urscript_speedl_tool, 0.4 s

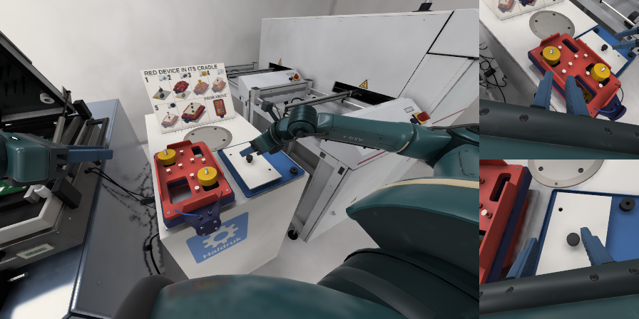R 37 325 442, -54 71 46, 65 0 76, 63. L -288 203 261, 34 55 76, 92 -1 -40, 20. Base. Head -27 40. Camera 431, 0 65 76, 100 0 0

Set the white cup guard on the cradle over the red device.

speedl(in_tool([-0.046, 0.032, 0.047, -0.03, 0.00, 0.03]), a=5) # right
rq_move(108) # right
speedl(in_tool([0.000, 0.000, 0.000, 0.00, 0.00, 0.00]), a=5) # left
rq_move(209) # left
set_base([0.000, 0.000, 0.000])
set_head([0.00, 0.00])
